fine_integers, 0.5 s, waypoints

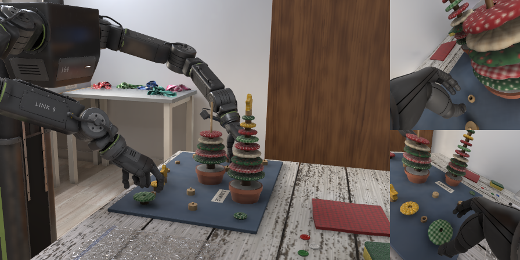R 444 -232 61, -6 33 -94, 98 17 0, 66, tips 13 1 105, 20 79 106, 5 79 105, -9 34 56, -18 33 50. L 611 75 52, -4 -12 -99, -86 51 -3, 26, tips 13 -20 105, 20 -58 105, 5 -58 105, -8 -34 55, -18 -33 50. Base. Camera 843 -1085 409, -29 93 -22, 95 30 1
44391,-23228,6105,-18377,-21927,-3178,6559,1299,52,10462,1982,7860,10557,524,7881,10533,-851,3398,5585,-1799,3305,5032,61057,7454,5213,15114,-26429,1349,2560,1253,-1987,10458,2009,-5794,10529,547,-5820,10512,-839,-3353,5534,-1764,-3257,5009,0,0,0

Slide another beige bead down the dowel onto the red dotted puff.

44397,-23213,6102,-18371,-21921,-3183,6512,1302,50,10459,1985,7882,10628,528,7899,10533,-854,3359,5579,-1777,3304,5055,60651,6757,3913,15187,-26427,1350,2516,1253,-2087,10458,1959,-5836,10529,497,-5853,10512,-841,-3352,5486,-1732,-3261,5017,-8,5,2
